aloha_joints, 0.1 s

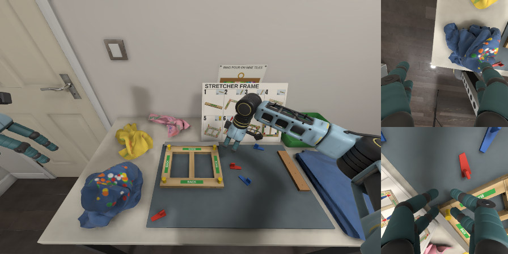R joints 75 53 -77 95 82 -87 -101, 515 -245 882, 5 7 -100, -78 62 0, 18, tips 19 -17 131, 19 17 131, -19 18 131, -19 -18 131. L joints 118 77 -91 107 -76 113 -58, 399 372 1082, 0 0 -100, 0 -100 0, 112, tips 19 66 131, 19 -66 131, -19 -66 131, -19 66 131. Torso joints 650. Base. Camera 137 -11 1357, 74 -11 -66, -14 -99 0
[2.054, 1.349, -1.585, 1.865, -1.323, 1.973, -1.004, 1.00, 0.019, 0.066, 0.131, 0.019, -0.066, 0.131, -0.019, -0.066, 0.131, -0.019, 0.066, 0.131, 1.308, 0.927, -1.336, 1.661, 1.431, -1.519, -1.755, 0.16, 0.019, -0.017, 0.131, 0.019, 0.017, 0.131, -0.019, 0.018, 0.131, -0.019, -0.018, 0.131, 0.650, 0.000, 0.000, 0.000]

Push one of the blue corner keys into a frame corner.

[2.054, 1.348, -1.584, 1.864, -1.323, 1.975, -1.004, 1.00, 0.019, 0.066, 0.131, 0.019, -0.066, 0.131, -0.019, -0.066, 0.131, -0.019, 0.066, 0.131, 1.350, 0.969, -1.369, 1.505, 1.458, -1.531, -1.968, 0.16, 0.019, -0.017, 0.131, 0.019, 0.017, 0.131, -0.019, 0.018, 0.130, -0.019, -0.018, 0.131, 0.649, 0.000, 0.000, 0.000]
